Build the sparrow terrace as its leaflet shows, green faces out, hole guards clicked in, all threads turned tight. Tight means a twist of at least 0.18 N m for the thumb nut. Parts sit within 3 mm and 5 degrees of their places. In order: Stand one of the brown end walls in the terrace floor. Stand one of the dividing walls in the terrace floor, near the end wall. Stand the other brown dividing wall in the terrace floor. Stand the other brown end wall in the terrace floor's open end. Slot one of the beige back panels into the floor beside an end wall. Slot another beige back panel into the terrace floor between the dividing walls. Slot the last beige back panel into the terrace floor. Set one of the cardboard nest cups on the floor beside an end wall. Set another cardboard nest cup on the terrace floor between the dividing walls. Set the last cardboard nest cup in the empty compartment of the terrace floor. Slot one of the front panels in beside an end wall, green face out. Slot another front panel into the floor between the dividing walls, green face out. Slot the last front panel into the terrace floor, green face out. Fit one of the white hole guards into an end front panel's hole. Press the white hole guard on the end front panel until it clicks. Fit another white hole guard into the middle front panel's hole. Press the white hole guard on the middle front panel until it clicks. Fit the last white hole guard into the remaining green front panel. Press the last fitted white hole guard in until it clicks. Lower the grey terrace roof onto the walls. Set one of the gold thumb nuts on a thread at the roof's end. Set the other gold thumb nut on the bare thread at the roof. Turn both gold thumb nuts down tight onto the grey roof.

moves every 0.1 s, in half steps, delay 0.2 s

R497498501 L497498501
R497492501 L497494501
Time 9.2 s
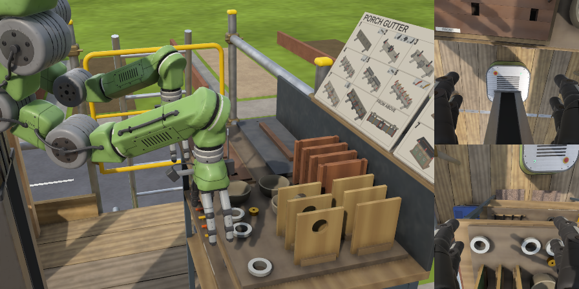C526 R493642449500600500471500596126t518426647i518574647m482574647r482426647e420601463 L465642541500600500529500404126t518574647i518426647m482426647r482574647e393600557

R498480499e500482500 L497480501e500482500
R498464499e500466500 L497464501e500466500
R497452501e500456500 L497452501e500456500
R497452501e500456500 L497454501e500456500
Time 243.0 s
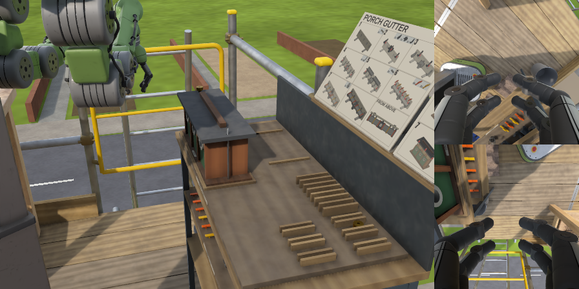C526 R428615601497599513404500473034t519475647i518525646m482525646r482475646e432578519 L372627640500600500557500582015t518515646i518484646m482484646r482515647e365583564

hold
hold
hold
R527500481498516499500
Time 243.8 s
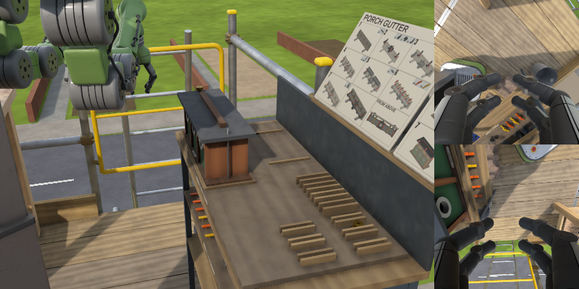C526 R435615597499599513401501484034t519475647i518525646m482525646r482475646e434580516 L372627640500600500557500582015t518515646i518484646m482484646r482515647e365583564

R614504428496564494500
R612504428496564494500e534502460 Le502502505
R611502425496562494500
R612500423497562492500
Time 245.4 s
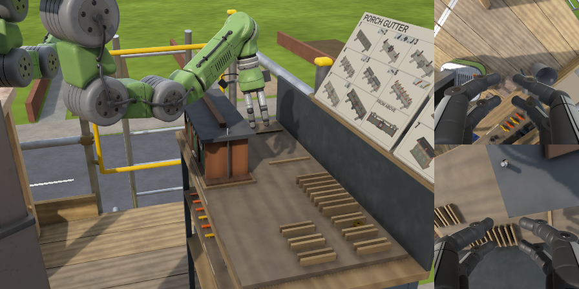C526 R529620531518597484508515599034t519475647i518525646m482525646r482475646e465588491 L372627639500600500557500582015t518515646i518484646m482484646r482515647e365583564

R593518406496560488500
R591516406497558486500
R592516404497558486500
R591516401496558483500
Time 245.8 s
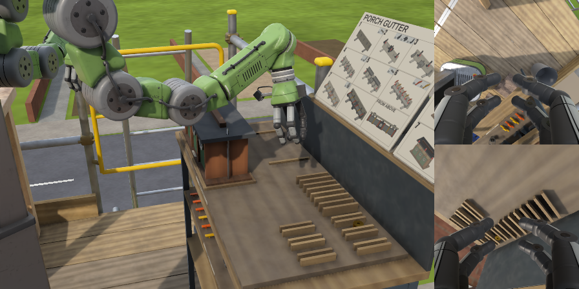C526 R553625509515595471556516582034t519475647i518525646m482525646r482475646e481589487 L372627639500600500557500582015t518515646i518484646m482484646r482515647e365583564

R587514400497558481500
R582514402499556482500
R577512408501552481500
R559508425501542483500
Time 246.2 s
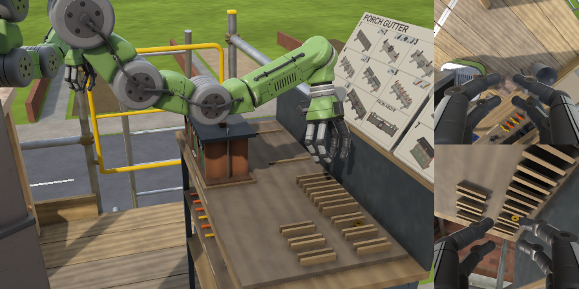C526 R570629490511593464583511554034t519475647i518525646m482525646r482475646e492586484 L372627639500600500557500582015t518515646i518484646m482484646r482515647e365583564

R539504447499528487500
R517500475499514491500
R503496493
R496496500
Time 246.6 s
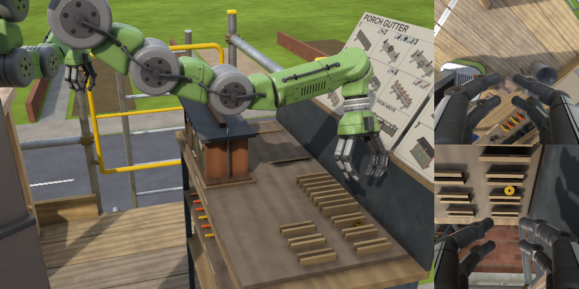C526 R584631473508591460597502525034t519475647i518525646m482525646r482475646e503577478 L372627639500600500557500582015t518515646i518484646m482484646r482515647e365583564

hold
hold
hold
R494498500
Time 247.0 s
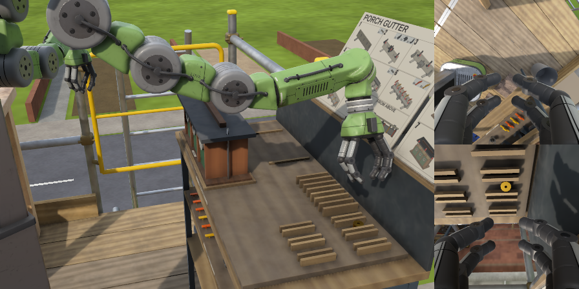C526 R585631473510591460597500524034t519475647i518525646m482525646r482475646e503577478 L372627639500600500557500582015t518515646i518484646m482484646r482515647e365583565

R489496500
R488496502
hold
hold
hold
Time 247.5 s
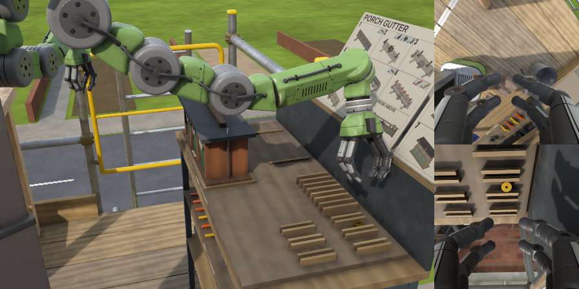C526 R584631473510591460597500524034t519475647i518525646m482525646r482475646e502578478 L372627639500600500557500582015t518515646i518484646m482484646r482515647e365583564

R496498498
R496506498e506502502 L496510498e503510503
R494522500e506518502 L496524498e503524503
R494538500e504532502 L496540498e503538503
R496548500e504536502 L497550501e503548503
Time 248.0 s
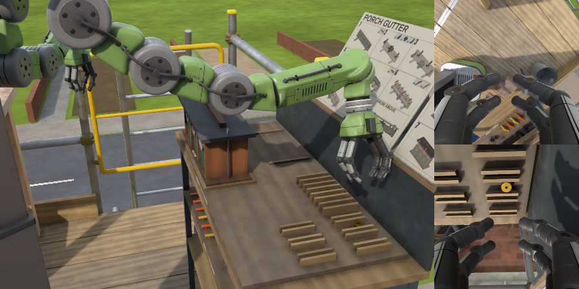C526 R584632473510591460597500524034t519475647i518525646m482525646r482475646e503578478 L372628639500600500557500582015t518515646i518484646m482484646r482515647e365584564

R496550500e504538502 L497554501e503550503
R494546500e504538502 L497550501e503546503
R494540500e504536502 L496542498e503542503
R494536498e506536502 L496540498e503540503
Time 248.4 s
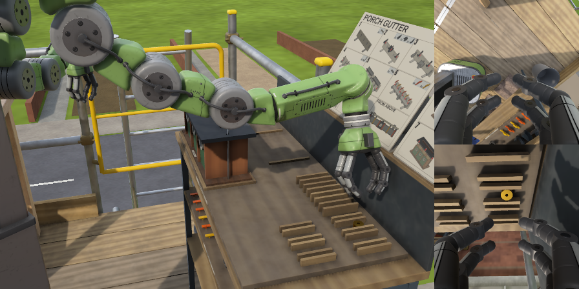C526 R584642473510591460597500524034t519475647i518525646m482525646r482475646e503587478 L372638639500600500557500582015t518515646i518484646m482484646r482515647e365593564

R496538498e506536502 L496542498e503542503
R496540500e506538502 L498544499e503544503
R496532500e506538502 L497534501e502540505
R494518500e504524502 L497520501e502526505
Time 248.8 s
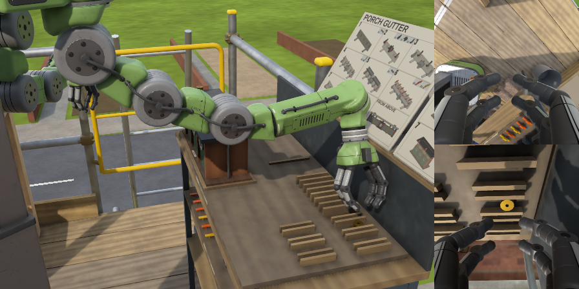C526 R584653473510591460597500524034t519475647i518525646m482525646r482475646e503599478 L372648639500600500557500582015t518515646i518484646m482484646r482515647e365605564

hold
hold
hold
hold
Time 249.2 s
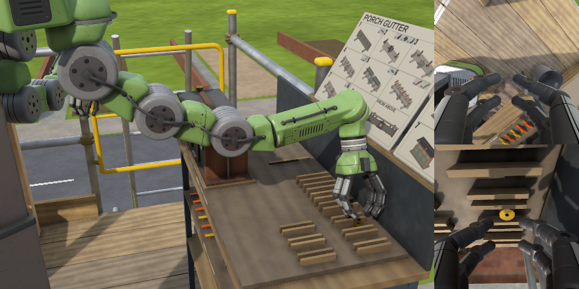C526 R584656473510591460597500524034t519475647i518525646m482525646r482475646e502603478 L372652639500600500557500582015t518515646i518484646m482484646r482515647e365608564

hold
R500514496
R502528490
R501536487
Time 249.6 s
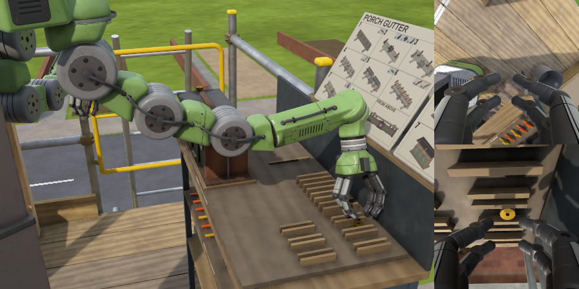C526 R584656473510591460597500524034t519475647i518525646m482525646r482475646e502603478 L372652639500600500557500582015t518515646i518484646m482484646r482515647e365608564

R498532490t499503500i500498500m500498500r500502500
R496518494t499508500i500492500m500492500r500508500
R494504498t500502500i500497500m500497500r500503500
Rt500509497i500487496m500486496r500515496
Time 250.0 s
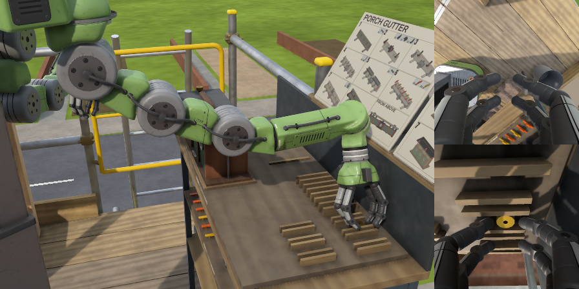C526 R585664471509591460597501524033t519476647i518525646m482525646r482475646e503602477 L372652639500600500557500582015t518515646i518484646m482484646r482515647e365608565

Rt500517493i500476490m500475490r500527490
Rt500522490i500469485m500468485r500533485
Rt500518493i500475489m500481491r500520491
R494498500t500519492i500473488m500486493r500514493
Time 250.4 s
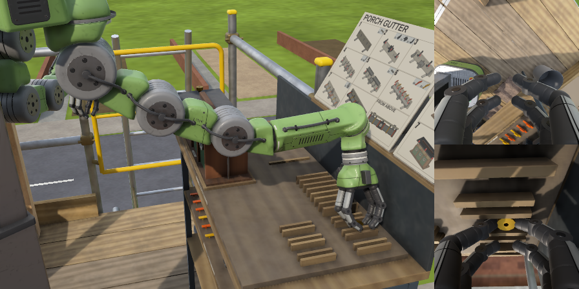C526 R585664471510591460597500524019t518483645i518517645m482506641r482493642e503603477 L372652639500600500557500582015t518515646i518484646m482484646r482515647e365608565

Rt500520491i500472487m500485492r500515492
hold
Rt500514495i500479492m500492497r500508497
Rt500507498i500488496m500501501r500499501 L498498499
R494490498t500508497i500486495m500499500r500501500e506484502 L498492499e503490503
R494476498t500512496i500483494m500495498r500505498e506470502 L498478499e503476503
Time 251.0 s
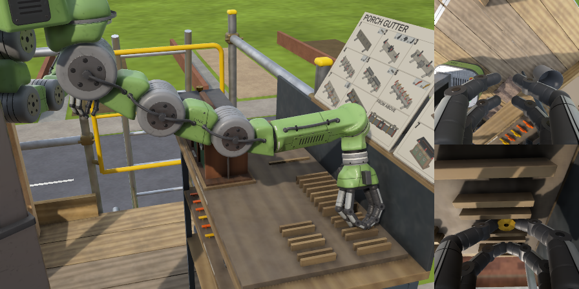C526 R585664471510591460597500524018t518483645i518517645m482505641r482494642e503603477 L372652639500600500557500582015t518515646i518484646m482484646r482515647e365608565

R496458498t500511496i500486495m500497498r500504498e506454502 L496462500e503462503
R494444500t500509497i500488496m500499500r500501500e506448502 L496450500e502454505
R494438500e506446502 L496446498e502450505
R494446500e506446502 L496450498e503452503
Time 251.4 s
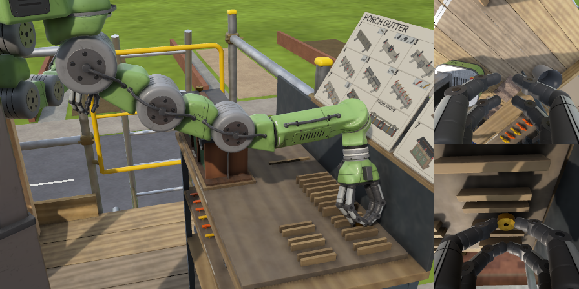C526 R586658471510591460597500524019t518482646i518517645m482506642r482493642e503596477 L372646639500600500557500582015t518515646i518484646m482484646r482515647e365601565

R494450500m500499499r500501499e506446502 L496454498e503454503
R494452500e506446502 L497454501e503454503
R496452500e506446502 L497454501e503454503
R494460500e506448502 L496462498e503460503
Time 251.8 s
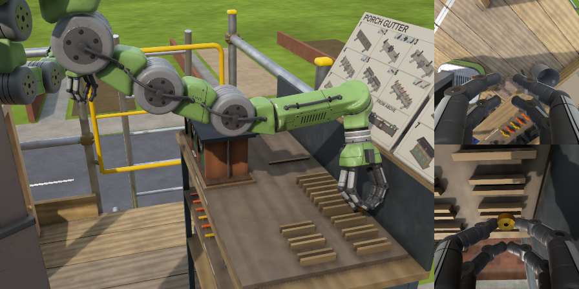C526 R585647471510591460597500524019t518482646i518517646m482507642r482493643e503586477 L372635639500600500557500582015t518515646i518484646m482484646r482515647e365591565

R494472500e506454502 L496476498e504470502
hold
hold
hold
